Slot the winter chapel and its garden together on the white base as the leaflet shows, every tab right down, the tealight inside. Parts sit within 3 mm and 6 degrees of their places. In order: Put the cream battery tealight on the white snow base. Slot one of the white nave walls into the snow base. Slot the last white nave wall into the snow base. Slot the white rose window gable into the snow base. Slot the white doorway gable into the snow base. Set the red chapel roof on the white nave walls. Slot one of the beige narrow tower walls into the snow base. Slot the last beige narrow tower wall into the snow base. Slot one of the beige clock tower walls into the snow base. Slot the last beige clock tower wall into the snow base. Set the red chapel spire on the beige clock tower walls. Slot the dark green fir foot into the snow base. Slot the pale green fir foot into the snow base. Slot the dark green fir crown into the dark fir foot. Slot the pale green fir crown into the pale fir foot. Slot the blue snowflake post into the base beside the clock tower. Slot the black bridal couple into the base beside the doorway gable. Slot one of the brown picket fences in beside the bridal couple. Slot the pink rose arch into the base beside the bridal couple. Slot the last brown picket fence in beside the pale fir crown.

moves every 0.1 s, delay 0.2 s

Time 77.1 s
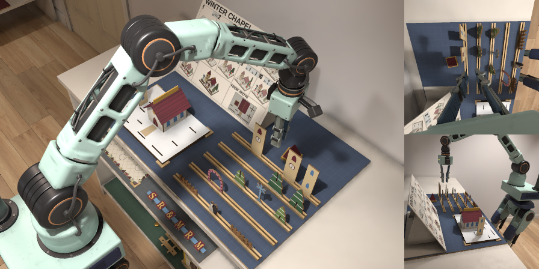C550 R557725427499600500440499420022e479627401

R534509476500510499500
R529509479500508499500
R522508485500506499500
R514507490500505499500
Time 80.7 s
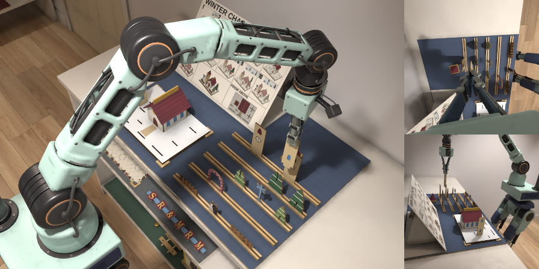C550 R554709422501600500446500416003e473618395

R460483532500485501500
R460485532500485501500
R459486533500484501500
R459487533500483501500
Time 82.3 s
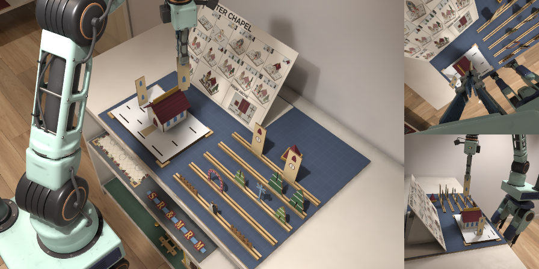C550 R481695481500600499538499407003e443609404

R462524528501488501500
R465528524501489501500
R470533520501491500500
R475536515501492500500
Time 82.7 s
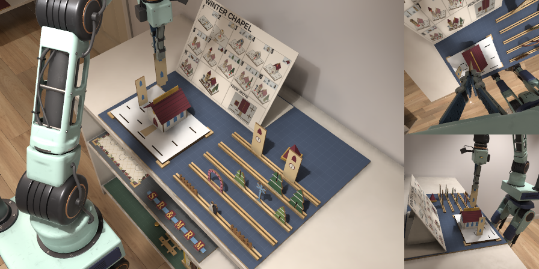C550 R465704493500600499554499416003e440613412

R481538509500493500500
R486538504500494500500
R492534499501495500500
R497531495501496501500
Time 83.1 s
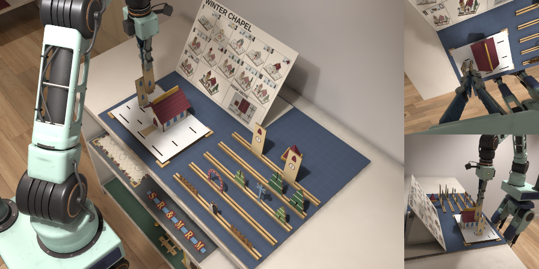C550 R456721498501600499563499422003e439618419

R501522494500497501500
R503515494500498500500
R503508496
R502504498
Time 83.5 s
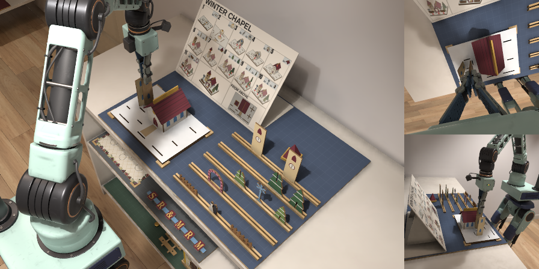C550 R455731496500600499567500425003e440620421

hold
R500501500
hold
hold
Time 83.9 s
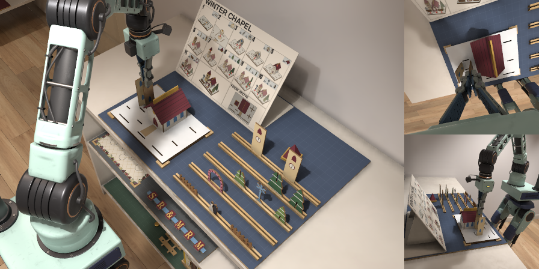C550 R456733495500600500567500425003e440620421

hold
R499501500
R499503500
R499504500
R500505500
R500506500
R500506500
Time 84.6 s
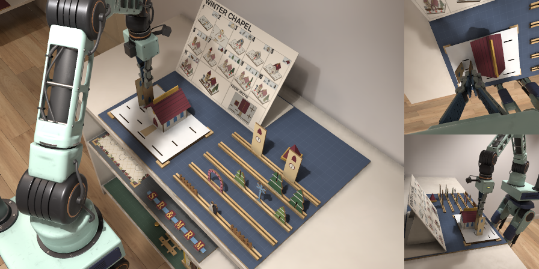C550 R455734495500600500567499425003e440621421

R500505500
R500505500
R500506500
R500506500
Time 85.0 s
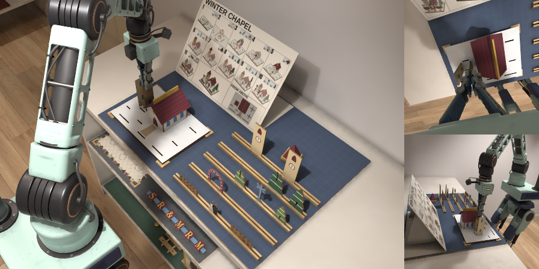C550 R455736495500600500567499425003e440622422

R500505500
R500504500
R500500500
hold
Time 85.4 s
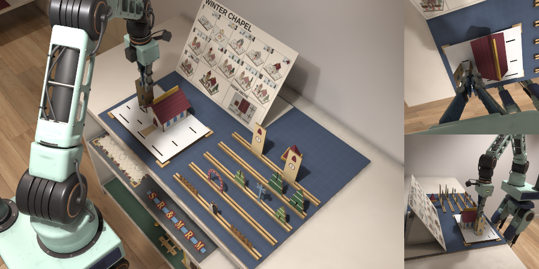C550 R455738495500600500567500425003e440622423

hold
hold
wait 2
R500500500500500500510
R500500500500500500509
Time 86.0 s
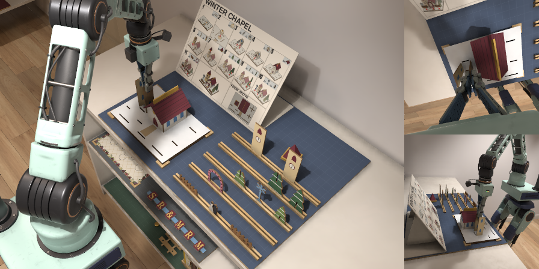C550 R455738495500600500567500425003e440622423

hold
hold
hold
R500493500
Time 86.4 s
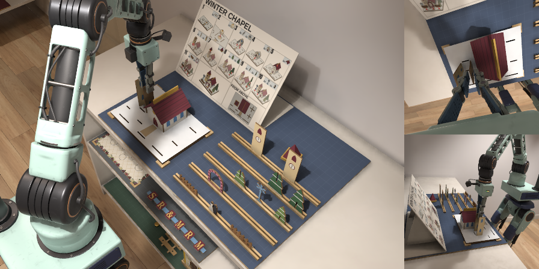C550 R455738495500600500567500425015e440622423

R499484500500499500500
R500480500500501500500
R502481499500506500507
R508484497500511500500
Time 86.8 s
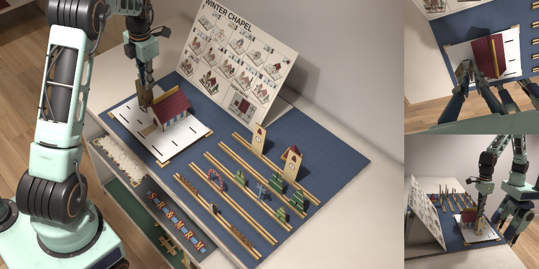C550 R455733495500600500566500425015e440620421

R515488493500516500500
R522491489500518500500
R528493486499519500500
R534495484499519500500
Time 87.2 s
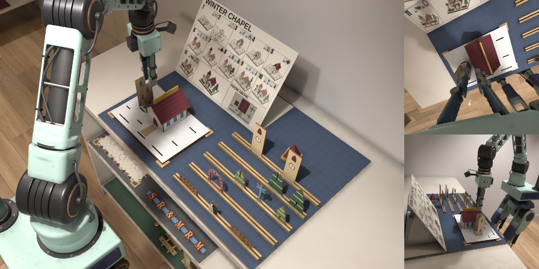C550 R461727493501600500549500413022e440617417

R538496482500519500500
R542496480500519500500
R544497479500519500500
R547499478500518500500
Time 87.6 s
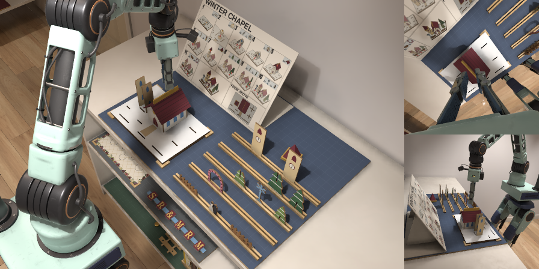C550 R478725485500600500521500402022e444616414

R548499477500518500500
R549500475500519500500
R549501475500519500500
R549502476500519499500
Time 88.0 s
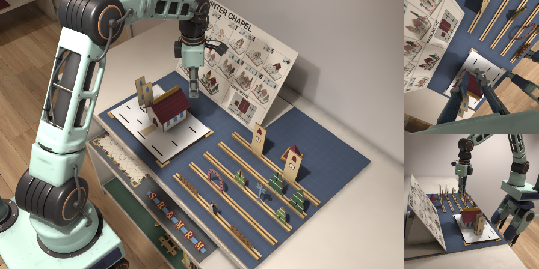C550 R499724474500600500492500400022e452616412

R548502477499519499500
R546504477499519500500
R544505478500519500500
R541506479500519499500
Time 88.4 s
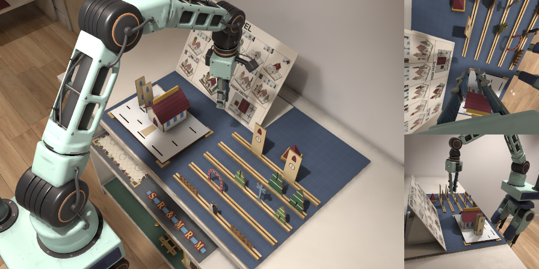C550 R520725464499600499464499407022e460620411

R537507481500519499500
R532508483500518499500
R528508485500517499500
R521508489500515499500
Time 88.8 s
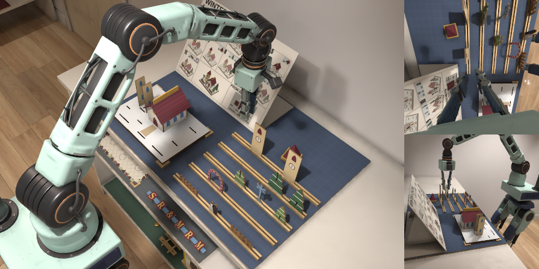C550 R536728456499600499439499421022e469626412

R514507492500512500500
R508505495500508500500
hold
hold
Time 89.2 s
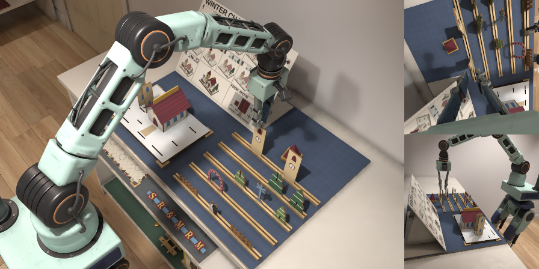C550 R543731452499600499425499434022e473629412

hold
R500500500
R500502500
R500507500
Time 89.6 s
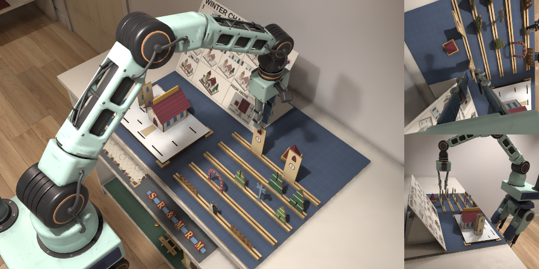C550 R543731452500600499425499434022e473629412

R499512500501499499500
R499515500
R499514500
R500511500
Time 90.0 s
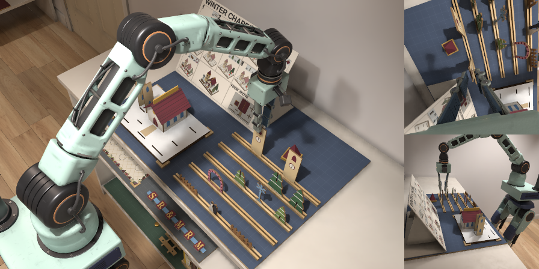C550 R543736452500600500426500433022e473630413

R500506500
hold
hold
R500500500500500500478
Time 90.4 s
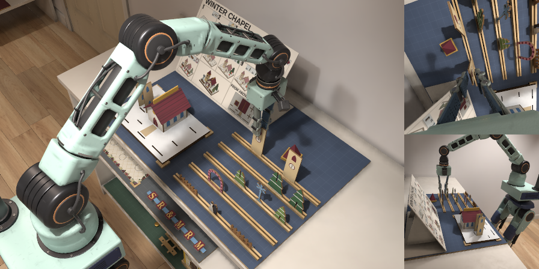C550 R543739452500600500426500433022e474631413

hold
hold
hold
hold
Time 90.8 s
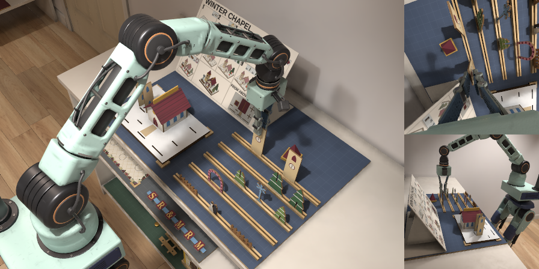C550 R543739452500600500426500433004e473631413

hold
hold
R501492500
R501482499
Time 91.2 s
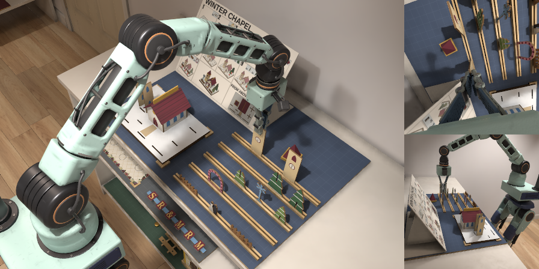C550 R543739452500600500426500433003e474631413

R499476501500499500500
R495477505500498500500
R489480514500497500500
R483483523500496500500
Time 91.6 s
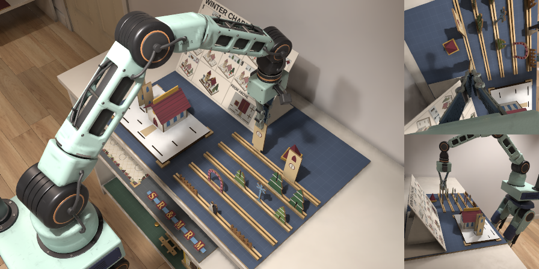C550 R542730452500600500427501432003e471628412

R477487530499496500500
R472489536499496500500
R468492539500495500500
R466495541500495501500
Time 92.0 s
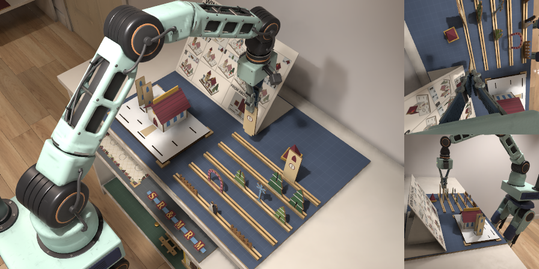C550 R533724465501600500431500428003e465627415

R465497542500496501500
R465499543501496500500
R464500541501496500500
R463501540501497500500
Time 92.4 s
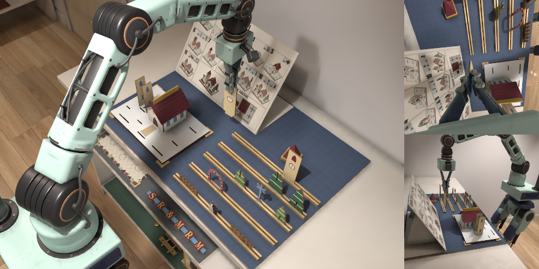C550 R518722483500600500436500423003e459629422

R462503539500498500500
R460503538500498501500
R458504536
R458504533
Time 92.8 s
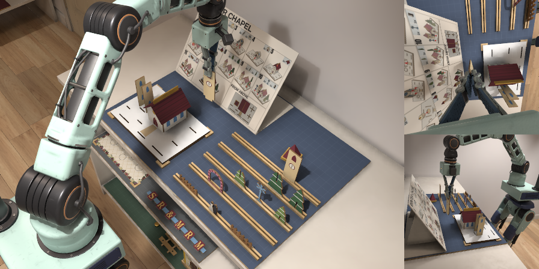C550 R501723500500600499439500421003e453634430

R456504530501501500500
R455505525501502500500
R455506518500503500500
R457507509500505500500
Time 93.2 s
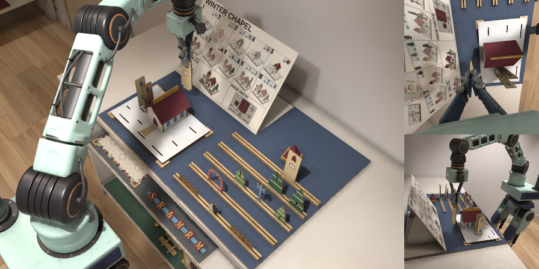C550 R481725513500600500438500422003e445639435

R461507498500505500500
R466506489501505501500
R473507481501506501500
R478508476500507500500
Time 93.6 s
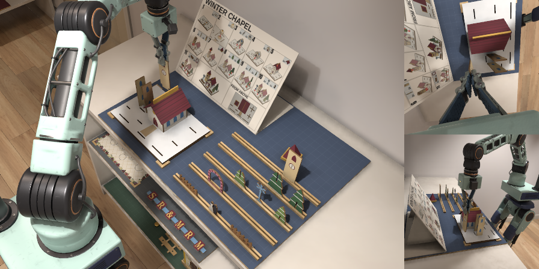C550 R464728513500600500432500426003e435634434

R486507478499506500500
R493506484499504500500
R497505491499503501500
R499504496
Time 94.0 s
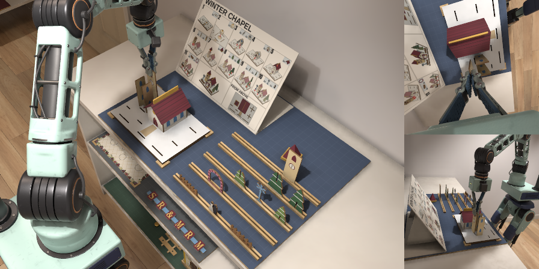C550 R458731505500600501426501432003e430627429

hold
R500501500
hold
hold
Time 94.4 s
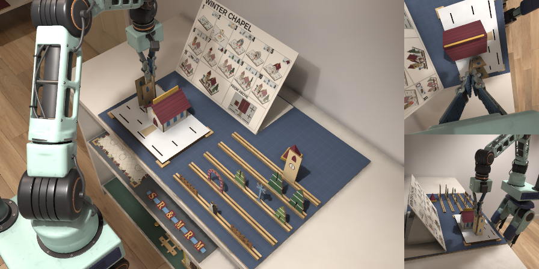C550 R457732504499600500425499434003e430627429

hold
R499501499
R498502498500500499500
R497502498
R497502498
R499504499
R500505500
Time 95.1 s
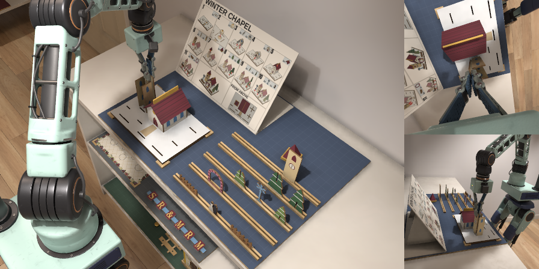C550 R456733503500600500425500434003e429626429

R500505500
R500505500
R500506500
R500506500
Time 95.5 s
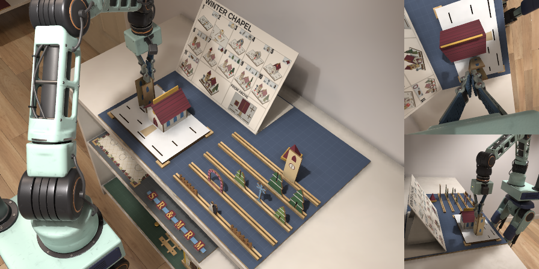C550 R456735503500600500425500434003e429627429

R500506500
R500505500
R500505500
R500505500
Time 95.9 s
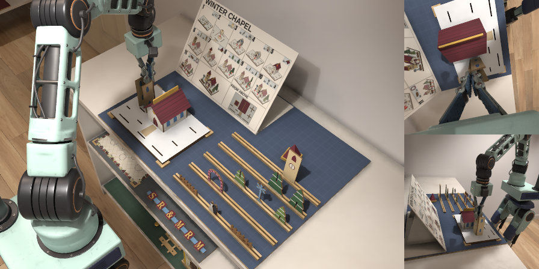C550 R456738503500600500425500434003e429628430

R500500500
hold
hold
hold
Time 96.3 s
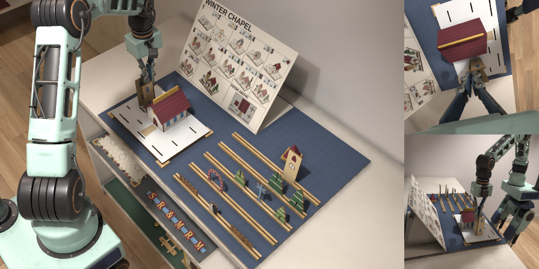C550 R456738503500600500425500434003e429628430

hold
hold
R500500500500500500510
R500500500500500500509
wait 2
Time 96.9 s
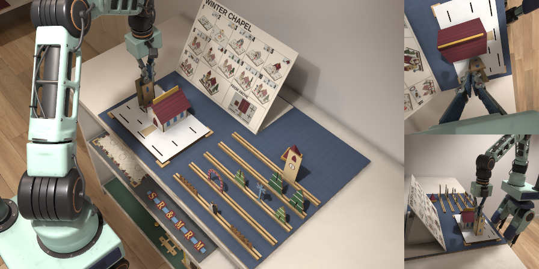C550 R456738503500600500425500434013e429628430

R500499500
R499491501
R499482501
R501479499
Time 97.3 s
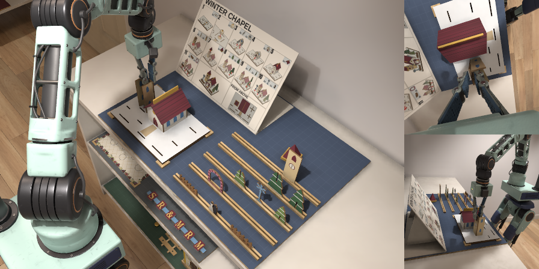C550 R456736503500600500425500434015e429627429

R505480497500500500507
R512484492
R521487486
R529489480
